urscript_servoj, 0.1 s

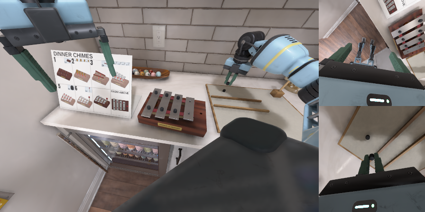R joints 103 83 -68 76 -95 100 -112, 420 -652 104, 1 -1 -100, -97 -25 0, 15. L joints 147 9 -88 80 122 -102 75, 432 -5 318, 0 0 -100, 0 -100 0, 110. Torso joints 438. Base. Camera 167 -41 438, 61 -36 -71, -51 -86 0
servoj([1.7903, 1.4488, -1.1884, 1.3227, -1.6507, 1.7521, -1.9582]) # right
rq_move(220) # right
servoj([2.5667, 0.1571, -1.5376, 1.3902, 2.1347, -1.7837, 1.3070]) # left
rq_move(0) # left
set_torso([0.438])
set_base([0.000, 0.000, 0.0000])

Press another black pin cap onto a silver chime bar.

servoj([1.7736, 1.4654, -1.1619, 1.5412, -1.5994, 1.7766, -1.7514]) # right
rq_move(236) # right
set_base([0.000, 0.000, -0.0004])
